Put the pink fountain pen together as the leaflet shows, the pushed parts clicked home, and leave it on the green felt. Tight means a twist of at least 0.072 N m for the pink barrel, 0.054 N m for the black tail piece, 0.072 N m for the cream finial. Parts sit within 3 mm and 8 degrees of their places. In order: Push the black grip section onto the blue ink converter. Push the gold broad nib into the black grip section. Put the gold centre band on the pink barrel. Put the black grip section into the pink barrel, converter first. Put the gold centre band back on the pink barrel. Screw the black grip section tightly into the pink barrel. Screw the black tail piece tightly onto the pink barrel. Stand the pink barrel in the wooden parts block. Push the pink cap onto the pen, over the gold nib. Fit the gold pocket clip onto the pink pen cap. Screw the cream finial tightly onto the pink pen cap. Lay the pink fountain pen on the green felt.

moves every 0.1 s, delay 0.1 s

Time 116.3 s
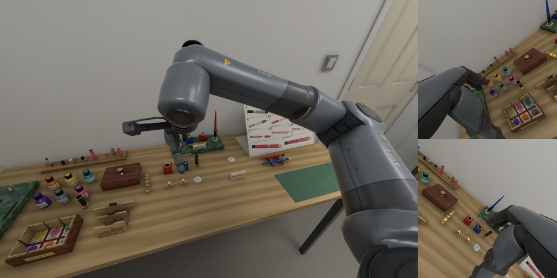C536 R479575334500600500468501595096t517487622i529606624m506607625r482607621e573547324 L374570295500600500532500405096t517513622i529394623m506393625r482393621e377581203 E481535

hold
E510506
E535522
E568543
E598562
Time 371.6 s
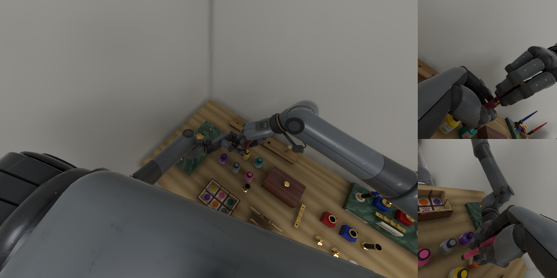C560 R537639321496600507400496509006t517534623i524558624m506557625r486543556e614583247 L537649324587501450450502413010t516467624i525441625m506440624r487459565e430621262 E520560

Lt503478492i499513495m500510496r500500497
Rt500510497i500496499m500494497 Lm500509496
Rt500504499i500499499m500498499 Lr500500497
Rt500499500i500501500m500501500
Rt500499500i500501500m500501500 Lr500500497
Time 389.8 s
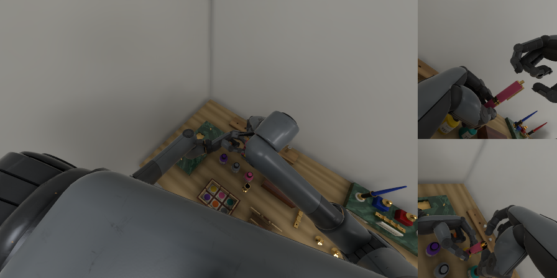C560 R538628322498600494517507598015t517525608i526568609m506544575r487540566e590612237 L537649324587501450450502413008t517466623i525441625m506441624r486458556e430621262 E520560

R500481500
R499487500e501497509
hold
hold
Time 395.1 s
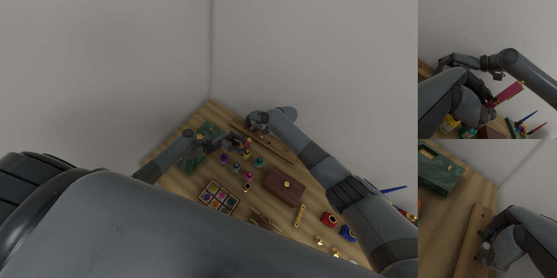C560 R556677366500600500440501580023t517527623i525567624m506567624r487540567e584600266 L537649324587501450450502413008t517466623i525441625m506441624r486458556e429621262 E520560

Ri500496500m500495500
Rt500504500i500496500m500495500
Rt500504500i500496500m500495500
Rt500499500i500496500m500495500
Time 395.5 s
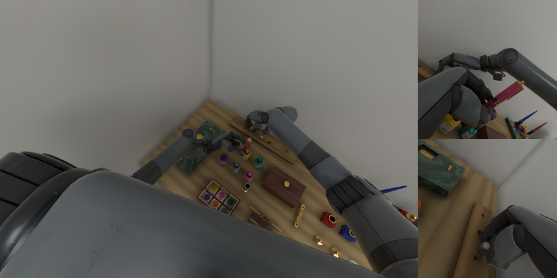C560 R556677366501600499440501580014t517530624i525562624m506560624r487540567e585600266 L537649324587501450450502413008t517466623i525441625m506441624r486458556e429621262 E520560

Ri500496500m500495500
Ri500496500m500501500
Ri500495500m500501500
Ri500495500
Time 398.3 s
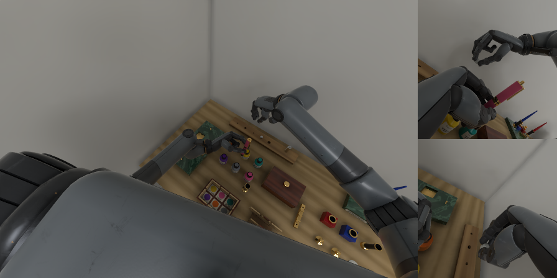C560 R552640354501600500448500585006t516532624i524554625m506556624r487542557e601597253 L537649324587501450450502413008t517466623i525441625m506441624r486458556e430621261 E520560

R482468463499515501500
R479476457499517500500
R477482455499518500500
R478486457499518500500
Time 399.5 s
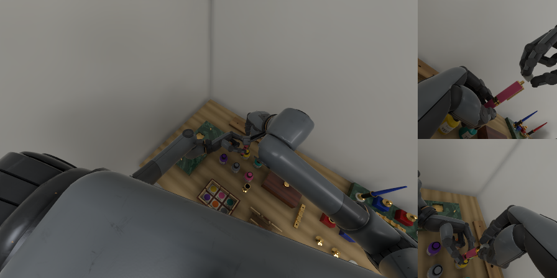C560 R537624323500600499488501599006t516532624i524554625m506556624r487542557e599606238 L537649324587501450450502413008t517466623i525441625m506441624r486458556e429621261 E520560

hold
R500501499501500503500
R499501498502500506500
R500501498
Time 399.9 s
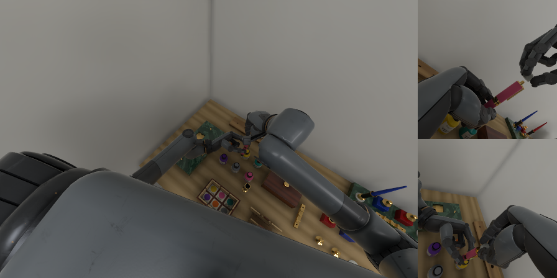C560 R537624323499600500488500599006t516532624i524554625m506556624r487542557e599606237 L537649324587501450450502413008t517466623i525441625m506441624r486458556e430621261 E520560

R500502499501501502500
hold
hold
hold
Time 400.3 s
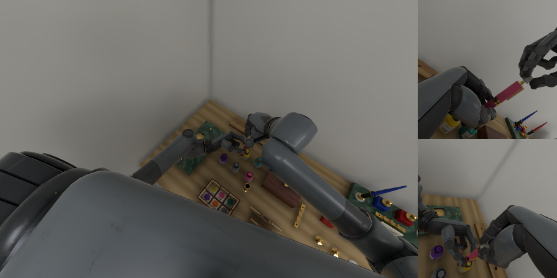C560 R536625322494600502489497599006t516532624i524554625m506556624r487542557e599607234 L537649324587502450450502413008t517466623i525441625m506441624r486458556e429621262 E520560

hold
hold
R501500499
R501501499
R500502500
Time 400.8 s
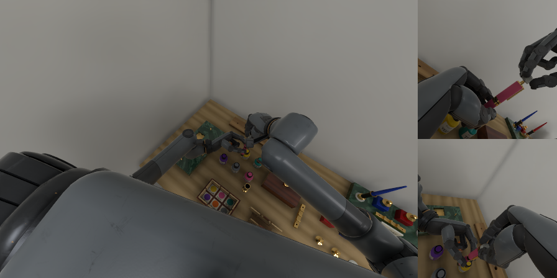C560 R537625322494600502489498599006t516532624i524554625m506556624r487542557e599607234 L537649324587501450450502413008t517466623i525441625m506441624r486458556e429621262 E520560

R500503500
R500503500
R500503500
R500502500
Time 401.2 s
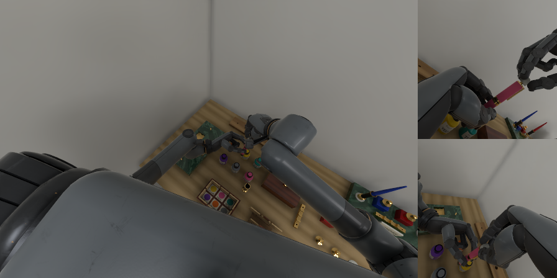C560 R537626322494600502489498599006t516532624i524554625m506556624r487542557e599607233 L537649324587501450450502413008t517466623i525441625m506441624r486458556e429621261 E520560

hold
R500500500
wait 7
R500500499
hold
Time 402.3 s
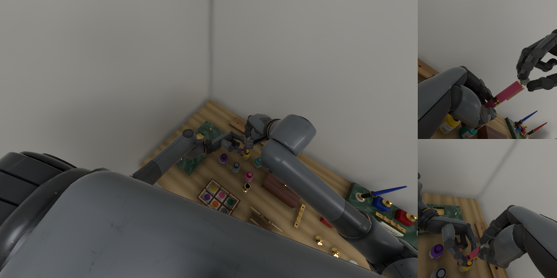C560 R537626322494600502489498599006t516532624i524554625m506556624r487542557e599607233 L537649324587501450450502413008t517466623i525441625m506441624r486458556e429621261 E520560

R500500500
R500500500500502500500t503511497r500501499
R500501500499508500500
R500501500499514500500
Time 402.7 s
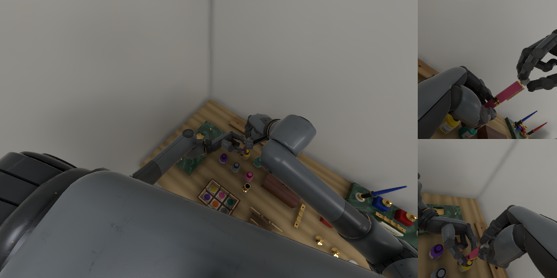C560 R537626322494600502490497599006t517532624i524554625m506556624r486542557e599607233 L537649324587501450450502413008t517466623i525441625m506441624r486458556e429621262 E520560

R500501500500516500500
R499501500500516500500
R500501500500516500500
R500502500499516499500
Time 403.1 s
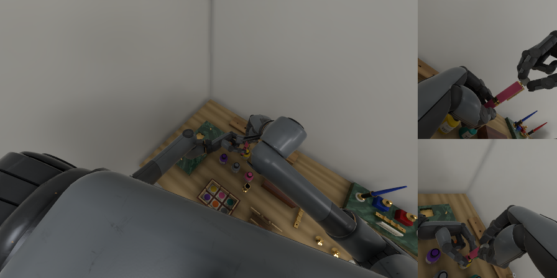C560 R537626322494600503513498599006t517532624i524554625m506555624r486543556e594611235 L537649324587502450450502413008t517466623i525441625m506441624r486458556e430621262 E520560

R500501500499515499500
R500501500500515500500
R500501500500516500500
R500501499499516500500t501512497
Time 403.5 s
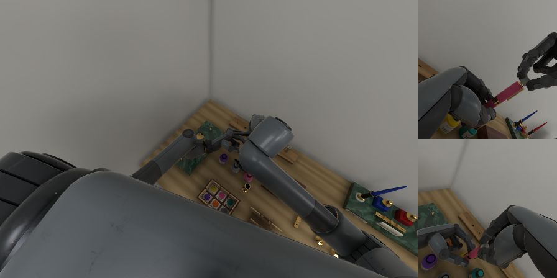C560 R537626322495600503536499593006t517532624i524554625m506555624r486543556e587614237 L537649324587501450450502413008t516466623i525441625m506441624r486458556e430621261 E520560

R500501500499516500500
R500501500500513500500
R500501500500507499500
hold
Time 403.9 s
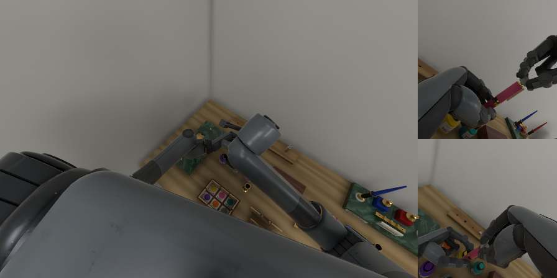C560 R537626322496600504556499583006t517532624i524554625m506555624r486543556e581616240 L537649324587502450450502413008t516466623i525441625m506441624r486458556e430621261 E520560

hold
Rt501510497i500495498m500495498
R500501500500499500500t500504499i500498499m500498499
R499501500500498500500t500499500i500501500m500501500
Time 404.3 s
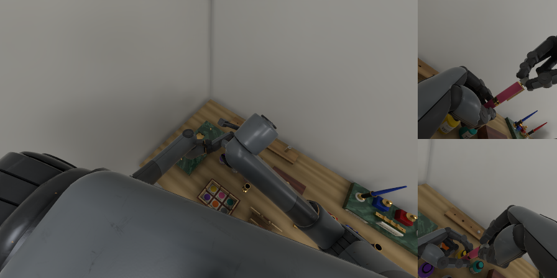C560 R537626322497600504558499582006t517532624i524554625m506555624r486543556e580616240 L537649324587502450450502413008t516466623i525441625m506441624r486458556e429621262 E520560

R499501500500497500500
R500501500500496500500t500498500i500502500m500502500
R501501500500494500500t500498500i500503500m500502500
R500501500500488500500t500496500i501506500m500506500r500500501
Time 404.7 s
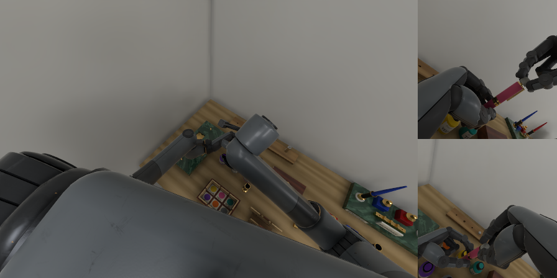C560 R537626322497600504555499584009t517530624i524555625m506557624r486543556e581616240 L537649324587501450450502413008t516466623i525441625m506441624r486458556e430621261 E520560

R500500499500480499500t500493500i501512500m500510500r500499505
R500499499501467498500t500496500i501510500e533486488
R500500499501455498500t500499500m500505501r500499505
R500500498500450498500t500502500i500502500r500499505
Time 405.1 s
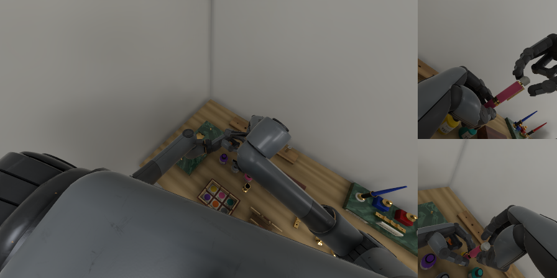C560 R537627322498600503526498597025t516524624i525565625m506566624r487542560e590613236 L537649324587501450450502413008t516466623i525441625m506441624r486458556e430621261 E520560

R500499498500450499500r500499505
R500499499501449499500r500499504
R500499499501449499500
R501498499500449499500r500499501
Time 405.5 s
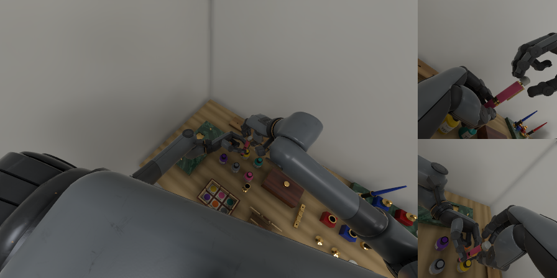C560 R537627321499600502452498588025t516526624i525567625m506567625r487541565e606600234 L537649324587502450450502413008t516466623i525441625m506441624r486458556e429621262 E520560

R501498500499448500500
R501498500499449500500e504477533
R500498500500449500500
R499499500500448499500
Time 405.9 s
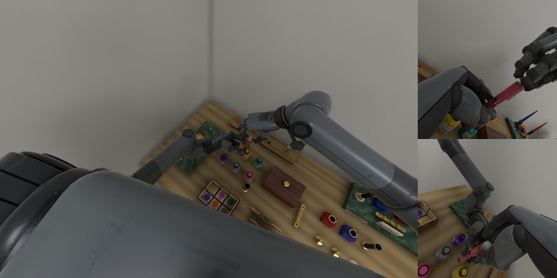C560 R537627321500600501405500530024t516526624i525567625m506567625r487540566e613586245 L537649324587501450450502413008t516466623i525441625m506441624r486458556e429621261 E520560

R500499500499450499500 Lt505478492
R500499500498457499500
R500499500499467500500
R500499500499481500500
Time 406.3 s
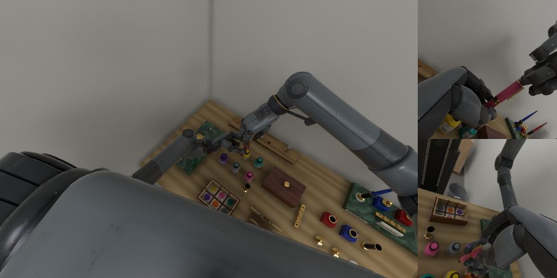C560 R538627321500600500408500460024t516526624i525567625m506567625r487540566e607582261 L537649324587501450450502413008t518466623i525441625m506441624r486458556e429621261 E520560

hold
hold
hold
L500500500
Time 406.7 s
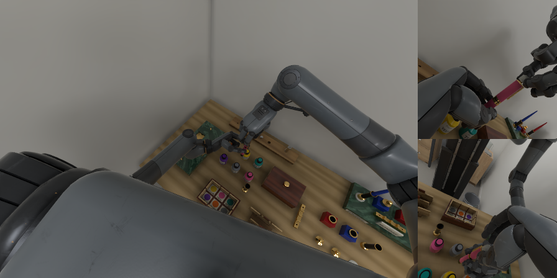C560 R538627321500600499416499445024t516526624i525567625m506567625r487540566e605581265 L537649324587501450450502413008t518466623i525441625m506441624r486458556e429621262 E520560

Lt502478492m500508497
Rt500504500i500497500m500496500
R500499502501500499500t500506500i500495500m500494500
R501499504t500506500
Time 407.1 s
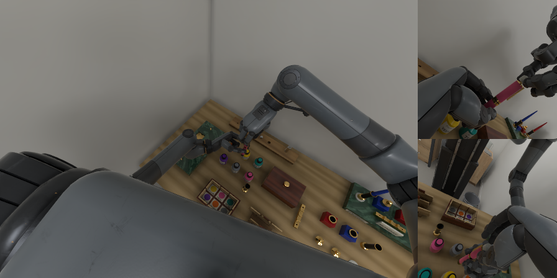C560 R538627321500600499416500445021t516528624i525566625m506565625r487540566e605581265 L537649324587501450450502413008t517466623i525441625m506441624r486458556e430621261 E520560

R501499503t500506500i500495500m500494500
Rt500506500i500495500m500494500
Rt500506500i500495500m500494500
Rt500501499i500495500m500499499
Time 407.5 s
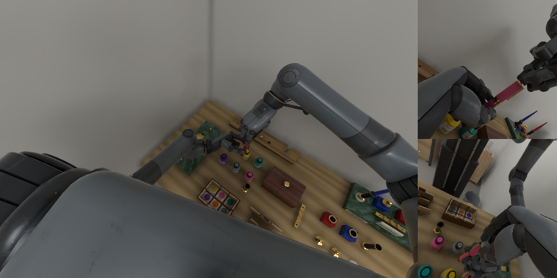C560 R538626322501600500416501445009t516534624i525560625m506559626r487540566e604581266 L537649324587501450450502413008t517466623i525441625m506441624r486458556e430621261 E520560

Rt501504498i500499499m500497498
R500500500500501500500t501510497i500497499m500495497r500500499
R500500500500505500500t502515496i500496498m500492497r500500497
R500500500500511500500t501512497m500494498
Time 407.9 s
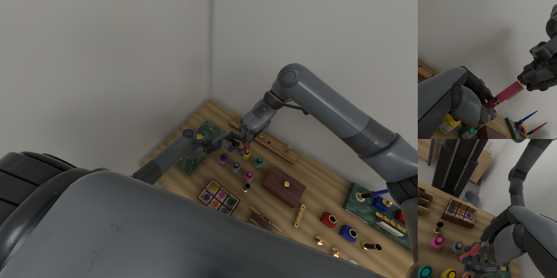C560 R538626322501600500415501447007t517535624i525559625m506559625r487540566e604581266 L537649324587501450450502413008t517466623i525441625m506441624r486458556e429621261 E520560

R500500500501519500500t501510497r500500497
R500500499501527500500r500500497
R500500499500537501500t501510497i500495498m500493497r500500497
R500500499500545501500
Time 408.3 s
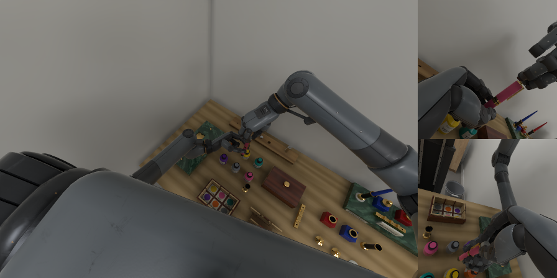C560 R538627322501600500402501478006t517536624i525559625m506559625r487540562e608582259 L537649324587501450450502413008t517466623i525441625m506441624r486458556e429621261 E520560

R499500499501548500500t501512496i500494498r500500497
R499500499501549500500t501513495m500492496
R498501500501548501500t502514495i499493498r500501497
R498501500501549501500e492525474
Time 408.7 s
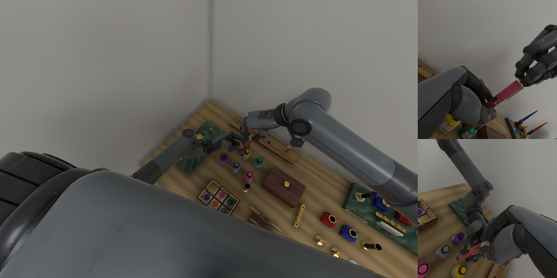C560 R538627322501600500412501548006t516536623i525559624m506558625r487540559e614586245 L537649324587502450450502413008t517466623i525441625m506441624r486458556e429621262 E520560

R499501500501549500500m500492497
R498501500501549500500r500501499
R498501501501549500500
R499501501501549500500
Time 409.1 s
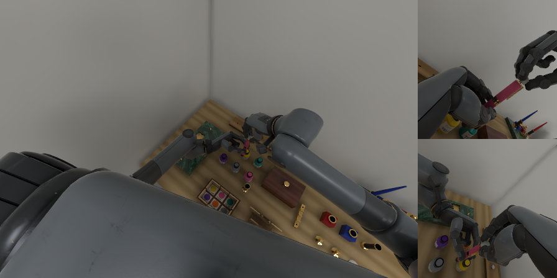C560 R537627322500600500468500595006t517536623i525559624m506558625r487541557e608598237 L537649324587502450450502413008t517466623i525441625m506441624r486458556e429621262 E520560

R499501501500549499500
R499501501500548499500
R499500500500541499500
R499501500500532499500
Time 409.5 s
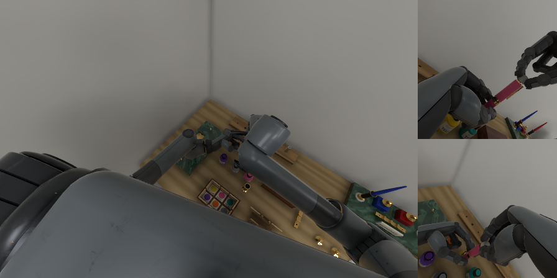C560 R537627322500600501538499593006t517536623i525559624m506558625r487542557e592610241 L537649324587502450450502413008t517466623i525441625m506441624r486458556e430621262 E520560

R499501500500519499500
hold
Rt501509497i500495498m500494497r500501499
hold
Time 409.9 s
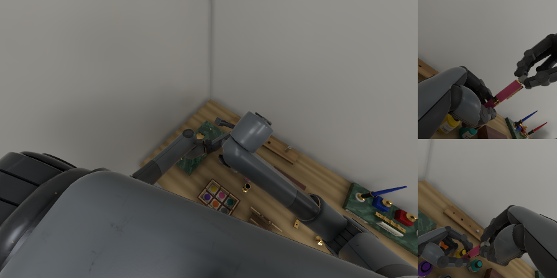C560 R537627322501600501558499581006t517536623i525559624m506558625r487542557e582614245 L537649324587502450450502413008t517466623i525441625m506441624r486458556e430621262 E520560

Lt503479493i499514495m500509496
R500500500i500496499
Rt501505499i500498500m500497499
R500500500500499500500t500501500i500500501m500500501
R500500500500497500500t500499500i500501500m500501500
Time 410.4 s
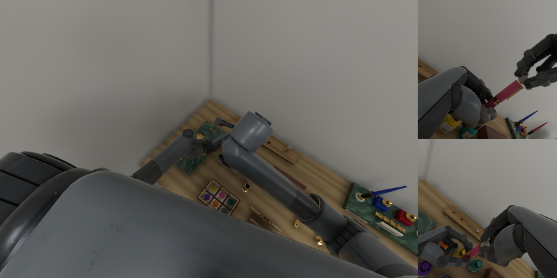C560 R537627322501600501558499581007t516535624i525559624m506558625r486543556e582614245 L537649324587501450450502413008t517466624i525441625m506441624r486458556e430621261 E520560

R501500499500496500500t500499500i500502500m500502500
R500501499499492500500t500498499i500502499m500502499e511496498
R500501500499485500500t500497500i500503500m500503500
R501500500500474500500t500492500i501508500m500508500r500498504
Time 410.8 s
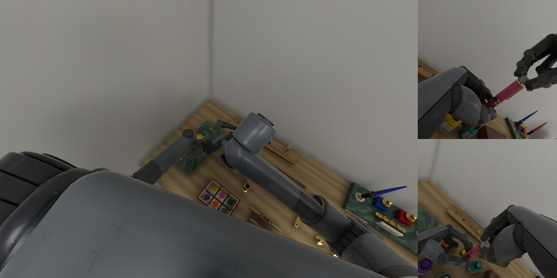C560 R537627322501600500552499586011t516533624i525561625m506560625r486543556e585613244 L537649324587501450450502413008t517466624i525441625m506441624r486458556e430621262 E520560

R502500499500461500500t500494500i501506500r500497506
R502500498499452500500m500505499r500497507
R502499499499449500500r500499506e542469487
R501498500500448501500r500500505
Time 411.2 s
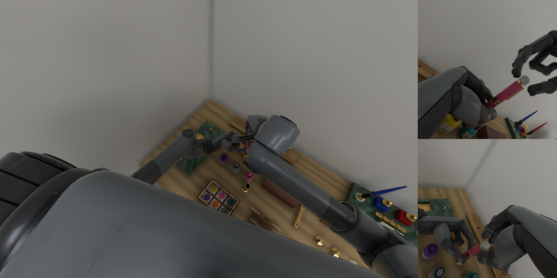C560 R537627322502600499500501600024t516527624i525567624m506567625r487540561e599606238 L537649324587501450450502413008t517466624i525441625m506441624r486458556e430621262 E520560

R501499500500448501500
R501499500500449501500
R501498501499450501500e516468521
R501498501499449501500
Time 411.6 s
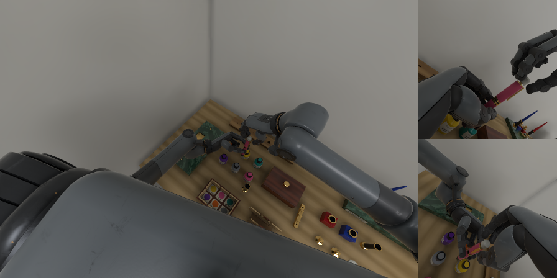C560 R538627322502600500429501571024t516527623i525567624m506567624r487540566e613590239 L537649324587501450450502413008t517466624i525441625m506441624r486458556e430621262 E520560

R501498501499449501500
R500498501499449501500
R499499500499448500500
R499499500499453500500
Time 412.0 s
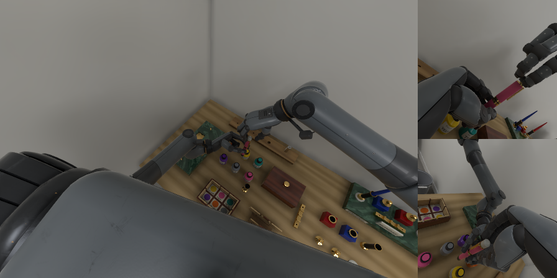C560 R538627322501600500400501502024t516527623i525567624m506568624r487540566e613581253 L537649324587502450450502413008t517466624i525441625m506441624r486458556e429621261 E520560

R499499500499462500500
R500499500499474500500
hold
R500500499500497500500
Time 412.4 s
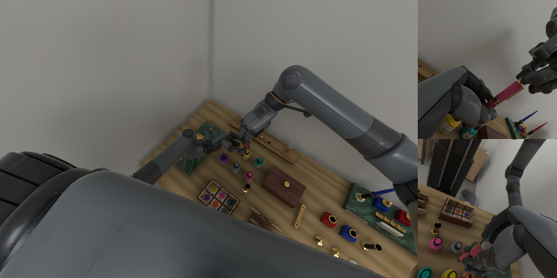C560 R538627322500600499415500448024t516527623i525567624m506568624r487540566e606579265 L537649324587501450450502413008t517466624i525441625m506441624r486458556e430621261 E520560

R500500499
hold
hold
R499500500t501502500i500499500m500498500
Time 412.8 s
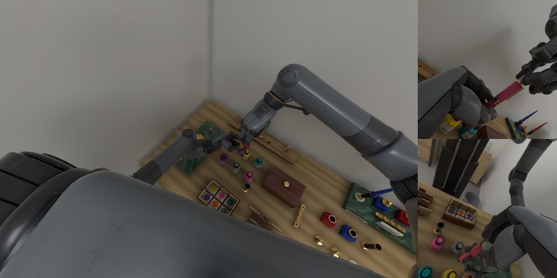C560 R538627322500600499416500445024t516527623i525567624m506568624r487540566e605579266 L537649324587502450450502413008t517466624i525441625m506441624r486458556e429621262 E520560

R498500500t501505500i500496500m500496500
R498500499501501500500m500496500
Rt500504500i500496500m500496500
Rt500503500i500496500m500496500
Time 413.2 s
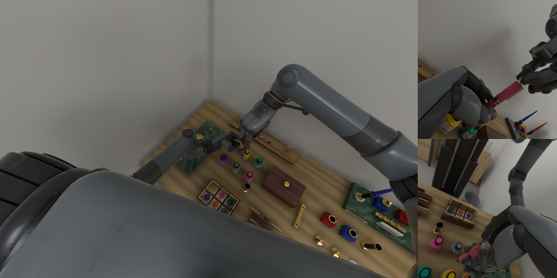C560 R538627322500600500416500446018t517530623i525564624m506564624r487540566e605579266 L537649324587501450450502413008t517466624i525441625m506441624r486458556e430621261 E520560

Rt500503500i500496500m500496500
R500500500500504500500t500503500i500496500m500496500
R500500500500510500500t500504500i500496500m500495500
R500500500500519500500t500499500i500496500m500501500
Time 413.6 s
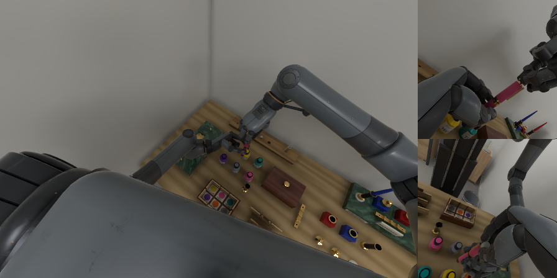C560 R538627322500600500415500448010t517533623i525560624m506560624r487540566e606579265 L537649324587501450450502413008t517466624i525441625m506441624r486458556e430621261 E520560

R501500499500528500500i500496500m500501500
R500500499500537500500t500504499i500499500m500498499
R500500499501545500500t501509498i500498499m500494499r500501498
R499500499501548501500t501514496i500496498m500492497r500500497
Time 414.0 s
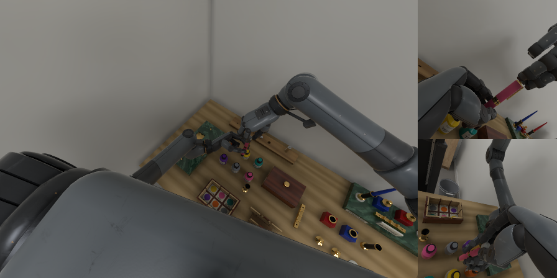C560 R538627322501600500401501486009t517533624i524556625m506560625r487540566e611581256 L537649324587501450450502413008t517466624i525441625m506441624r486458556e429621261 E520560

R499500499501549501500e508512466
R499501500500549500500t501512496i500495498m500492496r500500497
R498501500500549500500r500500497
R498501500501548500500e484531482
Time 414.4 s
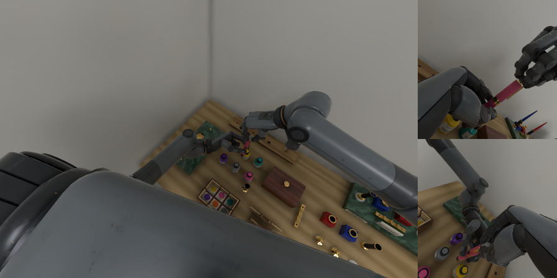C560 R537627322501600499418501557005t517536623i524555624m506559625r487540563e615586242 L537649324587502450450502413008t517466624i525441625m506441624r486458556e429621262 E520560

R499501501501549500500r500500497
R499501501501549500500
R498501501501549500500
R499501501500550499500i500497499m500492497r500501498
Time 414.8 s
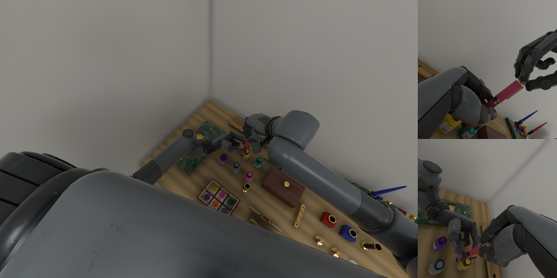C560 R537627322500600500476500597005t517536623i524555624m506559625r487540560e606600237 L537649324587502450450502413008t517466624i525441625m506441624r486458556e429621262 E520560

R499501500500548499500
R499501500500541499500
R499501500500532499500m500491496r500501499e469511517
R499501499499518499500
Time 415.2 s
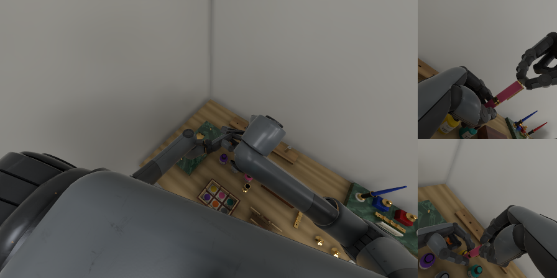C560 R537627322499600501544499590005t517536623i524555624m506560625r487541558e589611243 L537649324587501450450502413008t517466624i525441625m506441624r486458556e430621261 E520560

R500500499499506499500
Rt500509497i500498499m500492496r500501499
Rt500507498m500493497
R500501500t500506499i500499500m500495498
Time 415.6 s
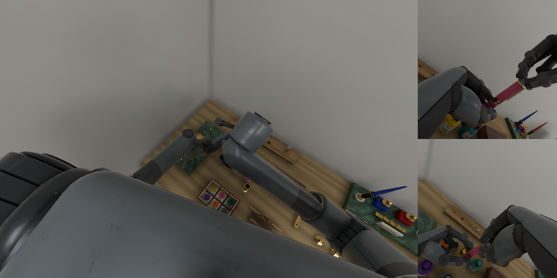C560 R537627322500600500558500581005t517536623i524555624m506559625r487542557e584612246 L537649324587502450450502413008t517466624i525441625m506441624r486458556e430621261 E520560

R500501500500499500500t500502500m500498500
R500500500500498500500t500501500i500501500m500501500r500499501
R500500500500497500500t500499500m500501500
R500500500500495500500i500502500m500502500
